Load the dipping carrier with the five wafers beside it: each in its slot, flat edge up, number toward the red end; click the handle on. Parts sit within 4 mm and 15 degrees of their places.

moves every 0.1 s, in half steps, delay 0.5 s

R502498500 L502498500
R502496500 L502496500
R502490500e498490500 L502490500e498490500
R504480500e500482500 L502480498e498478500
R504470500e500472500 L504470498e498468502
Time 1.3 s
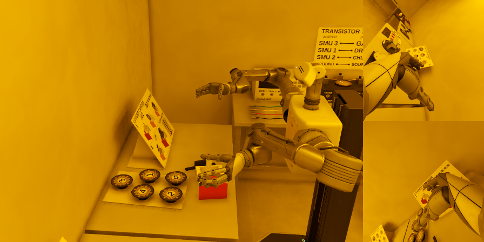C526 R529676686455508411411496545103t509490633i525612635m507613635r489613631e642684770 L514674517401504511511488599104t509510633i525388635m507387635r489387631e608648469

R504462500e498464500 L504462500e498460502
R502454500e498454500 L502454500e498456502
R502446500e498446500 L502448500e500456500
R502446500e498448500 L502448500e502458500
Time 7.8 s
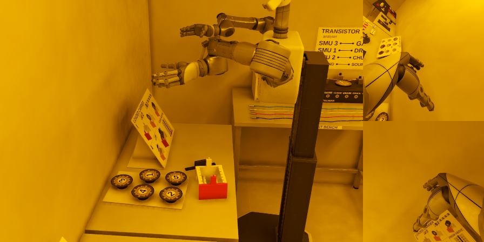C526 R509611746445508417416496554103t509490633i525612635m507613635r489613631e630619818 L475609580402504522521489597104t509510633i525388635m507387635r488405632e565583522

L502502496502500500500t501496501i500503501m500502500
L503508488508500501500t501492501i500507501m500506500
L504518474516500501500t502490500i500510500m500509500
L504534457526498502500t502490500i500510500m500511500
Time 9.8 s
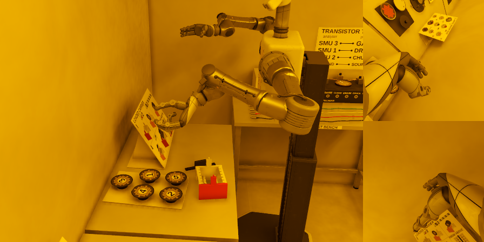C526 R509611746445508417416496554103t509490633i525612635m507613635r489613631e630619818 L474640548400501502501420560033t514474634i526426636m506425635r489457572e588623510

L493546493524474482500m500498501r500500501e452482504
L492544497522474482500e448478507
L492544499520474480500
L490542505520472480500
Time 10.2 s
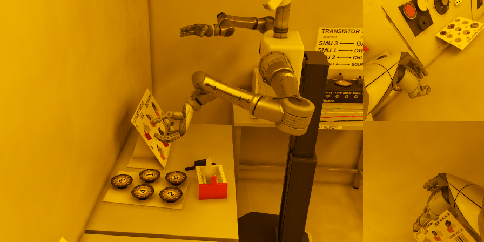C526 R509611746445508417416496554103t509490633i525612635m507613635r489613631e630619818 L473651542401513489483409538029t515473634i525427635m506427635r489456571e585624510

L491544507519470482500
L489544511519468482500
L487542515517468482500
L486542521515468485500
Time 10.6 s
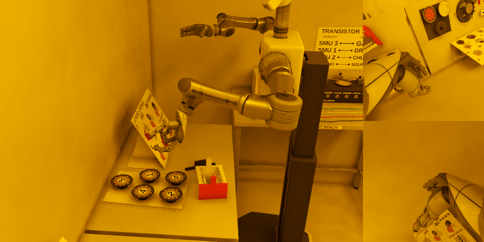C526 R509611746445508417416496555103t509490633i525612635m507613635r489613631e630619818 L471664540409531473464408515031t515473635i526426635m507426635r489457572e576620511

L486540523513466485500
L486538527513464485500
L485538529511464487500
L485538533509464487500
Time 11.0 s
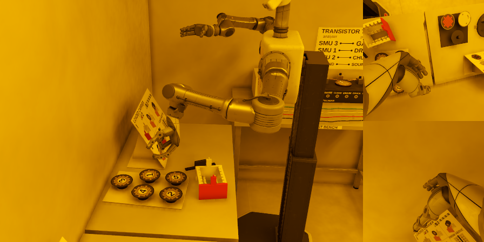C526 R509611746445508417416496555103t509490633i525612635m507613635r489613631e630619818 L469674541422547459451413492031t515473635i526426635m507426635r489457572e564624514

L485538535509464489500e439522538
L485536537509464491500e443504533
L485534537507462491500e445510537
L483534540507462491500e447512541
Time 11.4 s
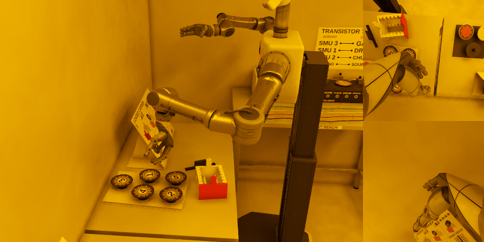C526 R509611746445508417416496555103t509490633i525612635m507613635r489613631e630619818 L466683545441560446446421471031t515473635i526426635m507426635r489457572e550637520

L483534540507462493500e452518542
L484532544506462495500e456518542
L484532546506462495500e456512542
L482530546506462497500
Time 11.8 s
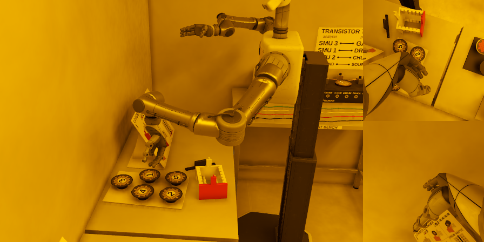C526 R509611746445508417416496555103t509490633i525612635m507613635r489613631e630619818 L463692553462568437451427452031t515473635i526426635m507426635r489457572e538643528

L484532546506462499500
L484530548504462500500
L484528550504462502500
L484528552504460504500
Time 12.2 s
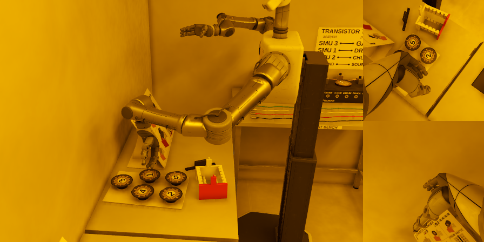C526 R509611746445508417416496555103t509490633i525612635m507613635r489613631e630619818 L460700562485572432463432437031t515473635i526426635m507426635r489457572e528646537

L484528550504460504500
L482526552502462504500
L482526552503462506500
L485526554503462508500
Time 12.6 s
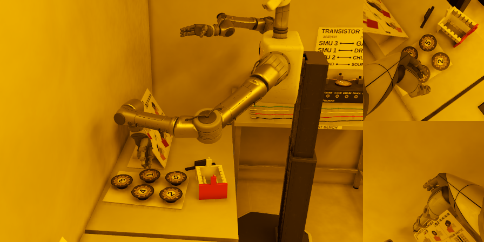C526 R509611746445508417416496555103t509490633i525612635m507613635r489613631e631619818 L457706570503574433480435427031t515473635i526426635m507426635r489457572e520651546

L487524553501462508500
L485524556501462510500
L485524556501462512500
L485522556501462512500
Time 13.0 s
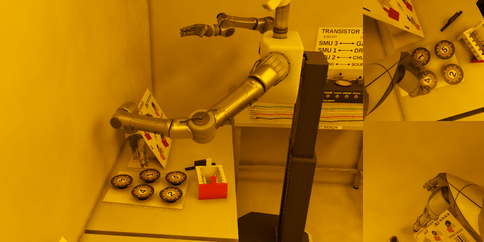C526 R509611746445508417416496555103t509490633i525612635m507613635r489613631e631619818 L453713583524576439506436423031t515473635i526426635m507426635r489457572e515656555

L487522555499464512500e497530536
L489526553499466514500e499534538
L490530547499470512500
L495528531501480508500
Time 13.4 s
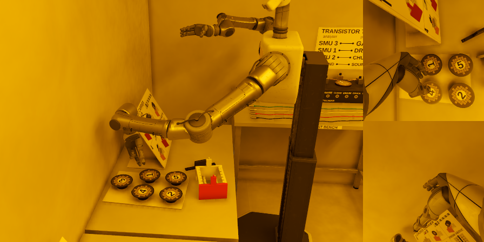C526 R509611746445508417416496554103t509490633i525612635m507613635r489613631e631619818 L450719595535578448532438428031t515473635i526426635m507426635r489457572e513660562

L499524514500490504500
L500514504
hold
L502498498500500502500
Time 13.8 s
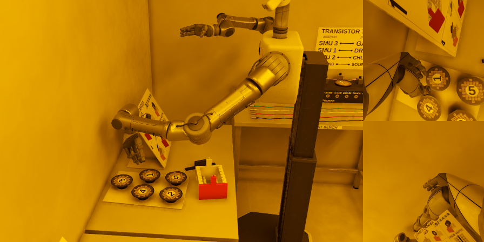C526 R509611746445508417416496554103t509490633i525612635m507613635r489613631e631619818 L447725608541581458554441440031t515473635i526426635m507426635r489457572e512666569

hold
hold
hold
hold
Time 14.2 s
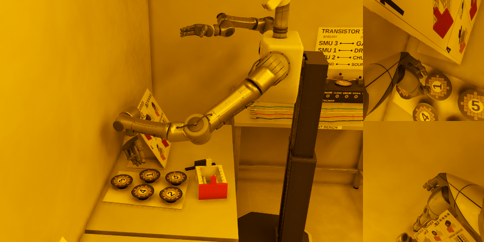C526 R509611746445508417416496554103t509490633i525612635m507613635r489613631e631619818 L446729611542582461560443444031t515473635i526426635m507426635r489457572e512668572

L504498498
hold
hold
L502496498
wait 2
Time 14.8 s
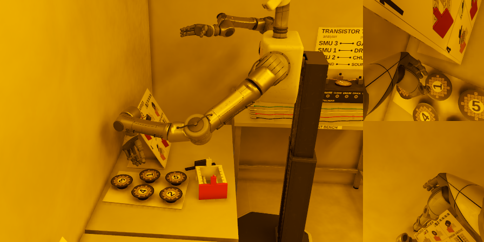C526 R509611746445508417416496554103t509490633i525612635m507613635r489613631e631619818 L446729611542582461560443444031t515473635i526426635m507426635r489457572e512668572

L500508500
L500522502
L500538504
L500550502
L504548498
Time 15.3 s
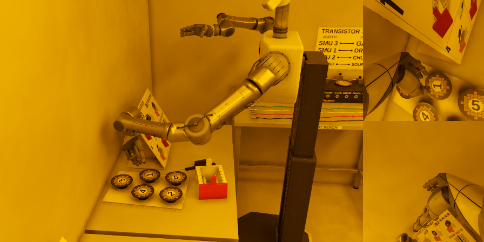C526 R509611746445508417416496554103t509490633i525612635m507613635r489613631e631619818 L447729611542582461560443444031t515473635i526426635m507426635r489457572e512668572

L509538493t500497500i500501500m500501500
L511524489t501494500i500504500m500504500
L511512489t501493500i500505500m500505500
L509504493t501494500i500505500m500505500
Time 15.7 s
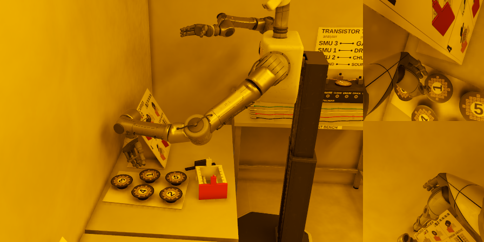C526 R509611746445508417416496554103t509490633i525612635m507613635r489613631e631619818 L446733611542582461560443444031t515473635i526426635m507426635r489457572e512669574

Lt501495500i500505500m500505500
Lt501495500i500505500m500505500
Lt500499500i500505500m500505500
Li500506500m500505500
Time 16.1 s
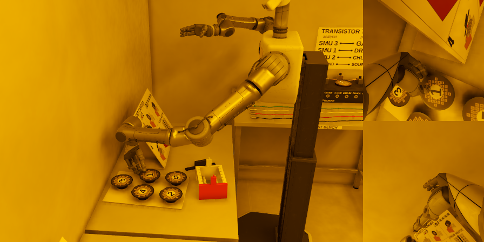C526 R509611746445508417416496554103t509490633i525612635m507613635r489613631e631619818 L447741611542582461560443444029t515471635i526426635m507426635r489457572e514672575

L502498498i500501500m500505500
Lm500506500
Lm500506499
Lt500497499i500502499m500501499
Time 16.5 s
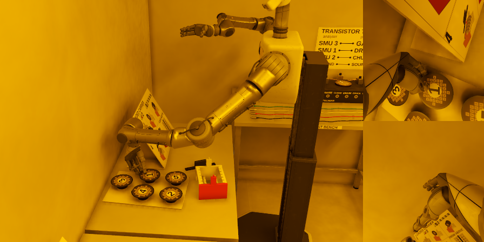C526 R509611746445507417416496554103t509490633i525612635m507613635r489613631e631619818 L448743610542582461560443444015t516464635i526433636m507433636r489457572e515673574

Lt501492498i499504499m500501499r500500498
Lt501489497i499505499m500502498r500500497
Lt501491497r500500497
L502488498t500493498m500504498r500500497
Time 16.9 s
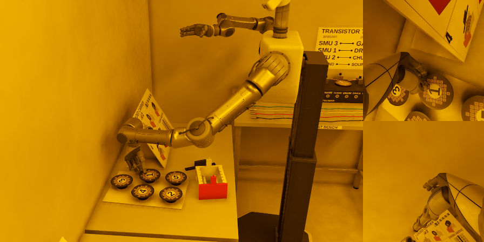C526 R509611746445508417416496554103t509490633i525612635m507613635r489613631e631619818 L448743610542582461560443444010t516465635i526436636m507440636r489457572e515673574

L502474498t500494499r500500497
L500450498t500494499r500500497
L502426500t500495499r500500497
L511416491502506504500t499496498i500502499r500499497
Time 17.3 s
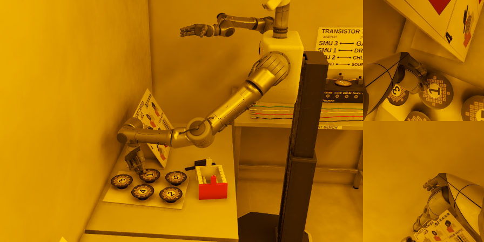C526 R509611746445508417416496554103t509490633i525612635m507613635r489613631e631619818 L448743610542582461560443444008t516463634i526437635m507441635r489457571e515673574

L522420480507514507500t499497499
L537436467509520511500t499498500m500502500r500499498
L550450455511526515500t498498500i500501500r500499498
L558460449514530517500t498497499r500499499e569506418
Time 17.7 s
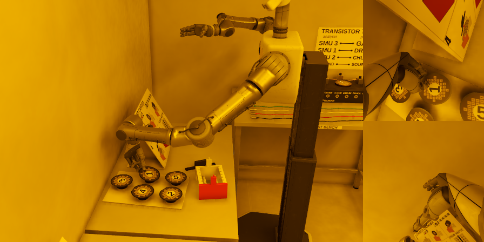C526 R509611746445507417416496554103t509490633i525612635m507613635r489613631e631619818 L448737610542582461560443444001t517459634i525440635m507443634r489456566e514671572

L562462450516532519500t498497499i500502500
L564464452514530521500t498497499
L566464452514530523500t498497499m499502499
L568466456514528523500t498496499
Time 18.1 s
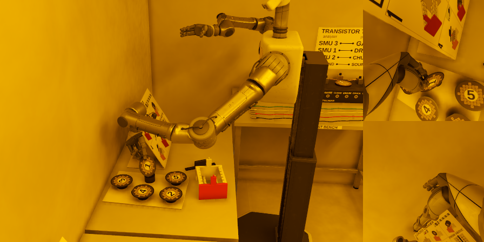C526 R509611746445507417416496554103t509490633i525612635m507613635r489613631e631619818 L451721607533586461558449437000t517457633i525442634m507444634r489455563e518667561

L572468455514528523500t498496499
L577468457514526525500t498496499
L579470459514524527500t497496499
L581470463513524529500t497496499
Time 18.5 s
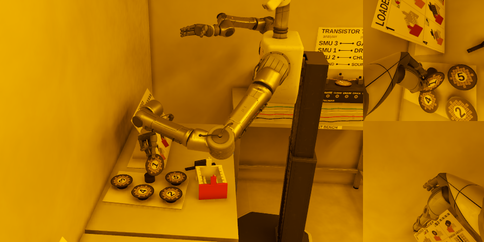C526 R509611746445507417416496554103t509490633i525612635m507613635r489613631e631619818 L461714598514592464550462422000t517457634i525442635m507444634r489455562e534667542

L585472464513524529500t497496499e638494468
L590476468511522531500t497496499
L594480472511518533500t497496498i500502499
L600482477509516533500t497496498
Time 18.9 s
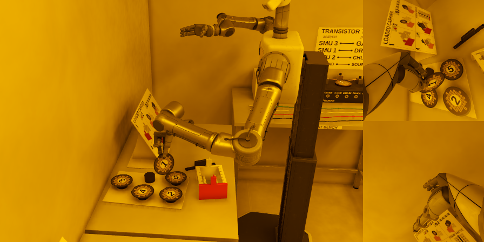C526 R509611746445508416416496554103t509490633i525612635m507613635r489613631e630619818 L477706588487596475536481409000t517457634i525442635m506445634r489455562e557663527

L605484481505516536500t497496499
L607486486501514538500t497496499i499502500
L610490492499510538500t497496499
L608498498497508538500t497496499
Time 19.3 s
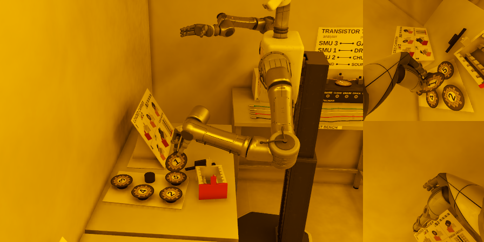C526 R509611746446508416416496554103t509490633i525612635m507613635r489613631e630619818 L493700582463592488522496403000t517457634i526442635m506445634r489455562e586661519

L605506505495506537500t497495498e660526634
L583516505494504527500t497495498m500502500e619522622
L549528504495502516500t497495498e568516586
L520524500t497495498e528510544
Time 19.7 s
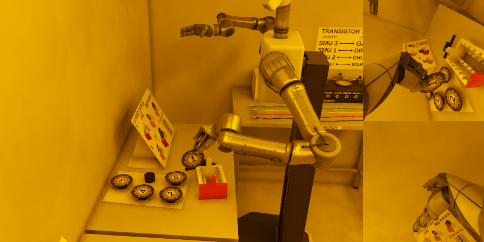C526 R509611746445508416416496554103t509490633i525612635m507613635r489613631e630619818 L514696578439579498510505401000t517457634i526442635m506445634r489455562e623665526

L506514495t497495498e509502515
Lt497495499
Lt497495499
Lt497495498
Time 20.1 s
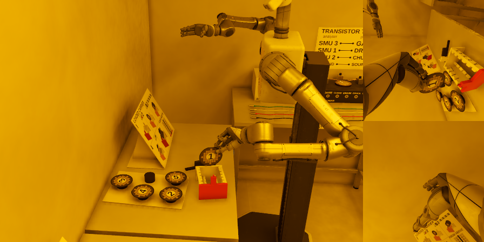C526 R509611746445507417416496554103t509490633i525612635m507613635r489613631e630619818 L534696579421562500504504400000t517457634i525443635m506444635r489455562e655670551

Lt497495498i500503499m500503499
L500504500t497495498
L498520498496504498500t497495498
L496542496494508497500t497494499
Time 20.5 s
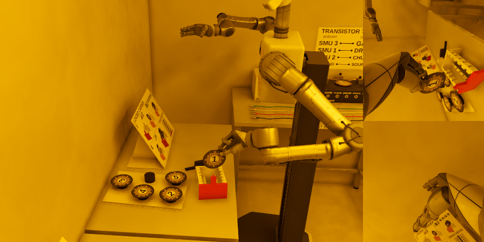C526 R509611746445508417416496554103t509490633i525612635m507613635r489613631e630619818 L536699579419559500503503400000t517457634i525443635m506445635r489455562e659672557

L494568497490512495500t497494499i499502500
L494582497490512495500t497494498
L498578498492508497500t497494498m500503499
L500566498t497493498i500504499
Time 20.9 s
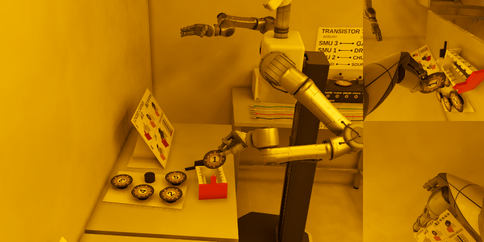C526 R509611746445507417416496554103t509490633i525612635m507613635r489613631e630619818 L536699579419559499503503400000t517457634i526443635m506445635r489455562e659672557

L502558500t497493498
L502552500t497493498
L502538500t497493498i499503499
L502524498t497493498
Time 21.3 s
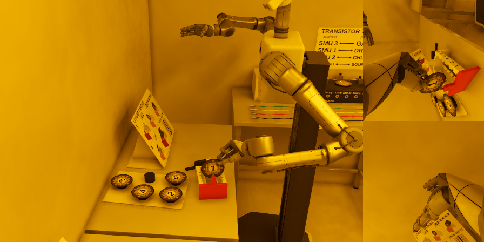C526 R509611746445508417416496554103t509490633i525612635m507613635r489613631e630619818 L535712579421561501496497400000t517457634i525443636m506445635r489455562e655675555

Lt497493498
Lt497493497
Lt497493497
Lt497493498
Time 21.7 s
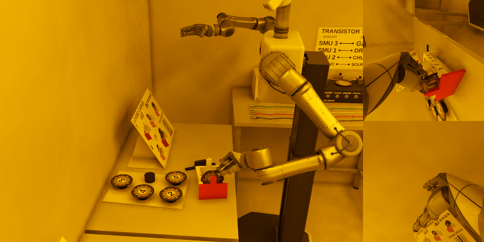C526 R509611746445508417416496554103t509490633i525612635m507613635r489613631e630619818 L535725579421562502494495400000t517457635i526443636m507445636r489455562e653680559

L500500498t498496499i499502499m500502499
Lt500499500i500501500m500501500
L502502498t500501500i500499500m500499500
hold
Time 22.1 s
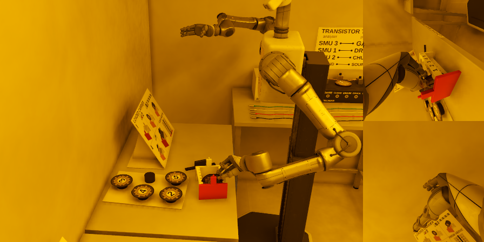C526 R509611746445507417416496554103t509490633i525612635m507613635r489613631e630619818 L535729579421562501494495400000t517457634i526443636m507445636r489455562e653681561

L500502500t500501500i500499500m500499500
L500498502t500501500i500499500m500499500
L502496502t499504500i500496500m500496500
L508490501i500495500m500495500
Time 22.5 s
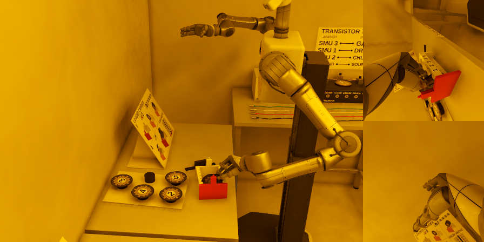C526 R509611746445507417416496554103t509490633i525612635m507613635r489613631e630619818 L535729579421562501494495400000t517458635i526442636m507445636r489455562e653681560

L514476501t500502500i500496500m500494500r500501504
L520450500i500499500r500501506e520476494
L512430499500500498500r500502507e514468479
L486426497497496492500t500499500r500501505e485470447
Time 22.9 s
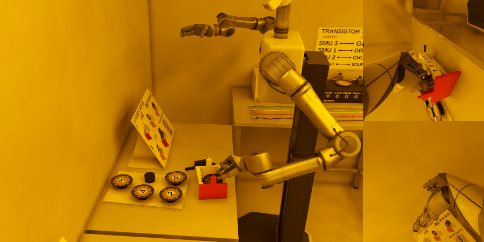C526 R509611746445507417416496554103t509490633i525612635m507613635r489613631e630619818 L535729579421562501495495400001t517459635i526441636m507444636r489455562e653681561

L455434496494492482500t500501500i500499500m500499500e444476413
L423456497494486474500t499504500i500495500m500495500r500500502
L405474494491482471500t499508500i500492500m500492500
L403488497489480469500t499508500i500491500m500492500
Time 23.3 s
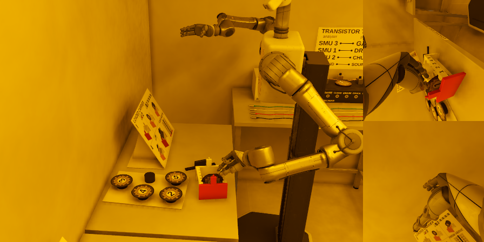C526 R509611746445507417416496554103t509490633i525612635m507613635r489613631e630619818 L538721580422562501495495400009t516462635i526437636m507437636r489456567e656678560

L409494498489480467500
L416498499487478469500
L424502501487478469500
L428506502487478469500
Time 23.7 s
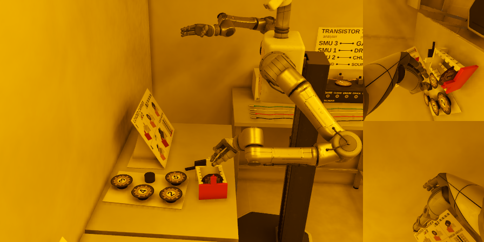C526 R510611746445507417416496555103t509490633i525612635m507613635r489613631e630619818 L530710579430571494499491400011t516463635i526436636m507436636r489457571e645673543

L430512502487478469500
L434518504485478471500
L436520504485478471500
L440522505485476471500
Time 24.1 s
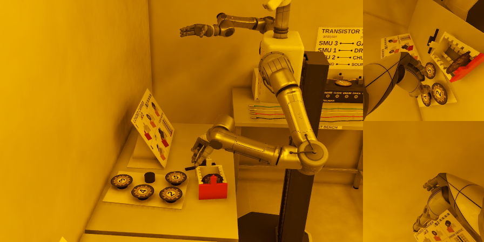C526 R509611746445508417416496555103t509490633i525612635m507613635r489613631e630619818 L508710578453585476513479403027t515471635i526427636m507428636r489457571e610674528

L444526505486476473500
L446528507486476473500
L448532507486478473500
L452538506488478475500
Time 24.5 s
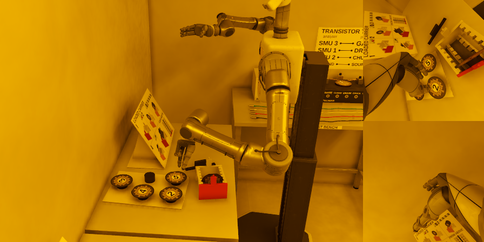C526 R509611746445508417416496555103t509490633i525612635m507613635r489613631e630619818 L494714578478589460522465409027t515471635i526427636m507428636r489457571e579674527

L462540505488482479500
L476536504493488489500
L490526501495494494500
L500514498
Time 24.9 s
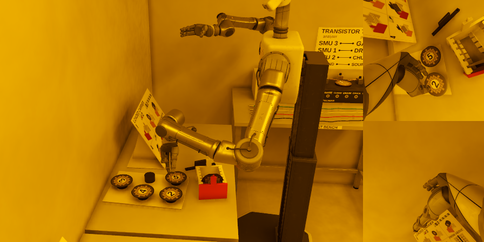C526 R509611746445508417416496555103t509490633i525612635m507613635r489613631e630619818 L483720578505586449528450418027t515471635i526427636m507428636r489457571e556675535

hold
hold
hold
L500506502
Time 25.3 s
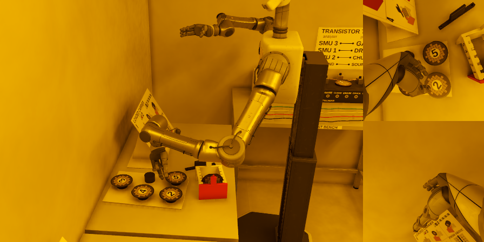C526 R508611746445508417416496555103t509490633i525612635m507613635r489613631e630619818 L476728579523580445530440426027t515471635i526427636m507428636r489457571e542677544

L498516502
L498532502
L500542502
L502546500
